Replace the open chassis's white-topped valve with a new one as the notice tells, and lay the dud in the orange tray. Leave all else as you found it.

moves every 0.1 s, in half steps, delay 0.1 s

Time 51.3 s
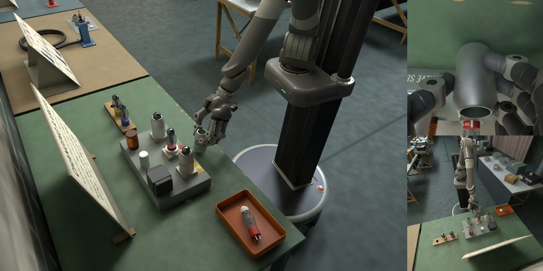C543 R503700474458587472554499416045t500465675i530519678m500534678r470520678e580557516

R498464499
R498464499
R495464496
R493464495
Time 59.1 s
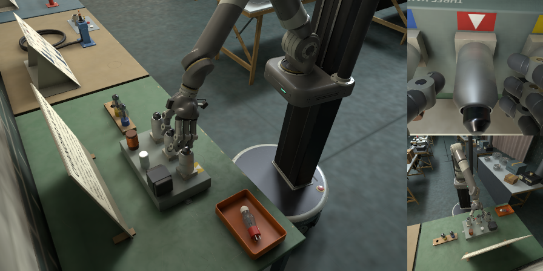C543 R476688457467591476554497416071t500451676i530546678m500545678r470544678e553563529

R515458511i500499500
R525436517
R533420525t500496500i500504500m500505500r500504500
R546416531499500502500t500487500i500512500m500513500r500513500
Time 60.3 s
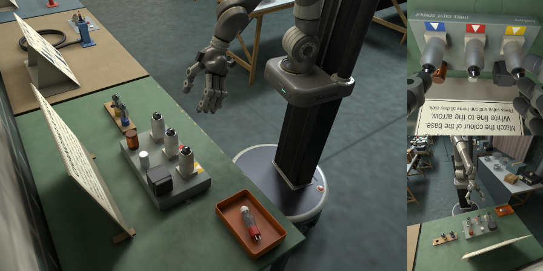C543 R498653471462589475554499416104t500435676i530563678m500563678r470563678e592548545

hold
hold
hold
hold
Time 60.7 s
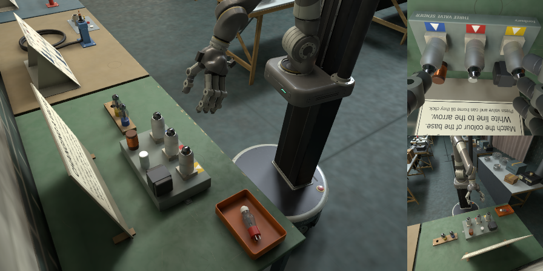C543 R497653471463589475554499416104t500435676i530563678m500563678r470563678e591548545

hold
hold
hold
hold
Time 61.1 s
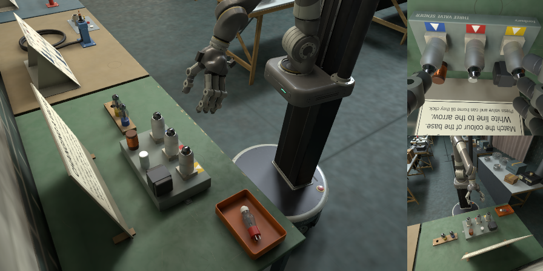C543 R497653471463589475554499416104t500435676i530563678m500563678r470563678e591548545

done
